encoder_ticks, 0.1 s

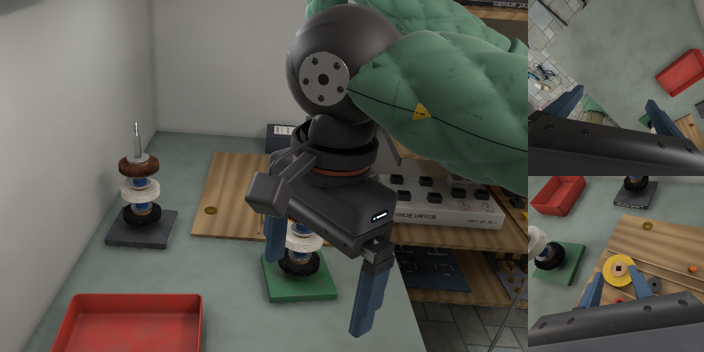R joints 137 41 110 131 -72 -73 9, 274 -731 151, 70 -8 -71, -11 -99 0, 46. L joints 106 12 -89 78 104 -97 67, 825 -125 475, 0 0 -100, 0 -100 0, 110. Torso joints 718. Base. Camera 1091 112 777, -56 -68 -48, -79 61 6
3609,2513,3296,3541,1229,1217,2152,46,3254,2187,1037,2935,3232,940,2808,110,718,0,0,2048

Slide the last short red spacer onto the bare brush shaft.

3593,2567,3300,3549,1234,1197,2088,46,3254,2187,1037,2933,3233,940,2808,110,717,0,0,2048
